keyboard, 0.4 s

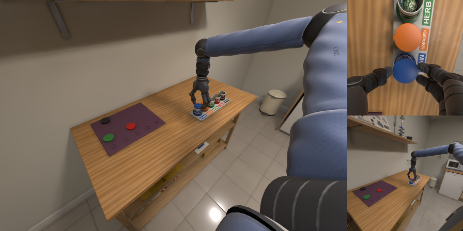R 169 530 750, 2 100 -1, 66 -2 -75, 52, tips 0 -38 176, 15 36 178, -15 36 178. Base. Head -24 40. Camera 627, 0 64 76, 100 0 0

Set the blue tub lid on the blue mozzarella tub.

> f6 x15
